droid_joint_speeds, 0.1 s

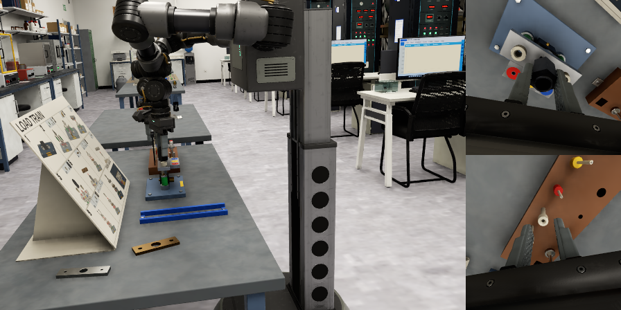R joints 91 48 -120 111 -63 -9 14, 446 -346 874, 0 0 -100, -69 -73 0, 30. L joints 98 -6 -123 108 -55 -3 42, 401 5 896, 2 -1 -100, 36 -93 1, 30. Torso joints 793. Base. Camera 351 1436 1242, -13 -96 -25, -99 14 -5

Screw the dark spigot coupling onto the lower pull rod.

[0.00, -0.01, 0.00, 0.00, 0.00, 0.00, 0.00, 0.73, 0.04, -0.02, -0.07, 0.01, 0.09, 0.02, -2.23, 1.00, 0.001, 0.000, 0.000, 0.00]
